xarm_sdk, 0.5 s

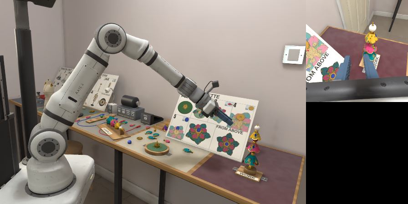R 733 165 202, 81 -19 -56, -23 -97 -1, 27. Base. Camera 385 -695 475, 3 97 -23, 100 -2 5
arm.set_servo_cartesian([732.8, 165.1, 202.2, -179.0, -55.9, -14.3])
arm.set_gripper_position(207)
base.move(0.0, 0.0, 0.0)

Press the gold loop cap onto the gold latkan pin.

arm.set_servo_cartesian([651.5, 263.6, 165.5, -179.4, -53.1, -2.1])
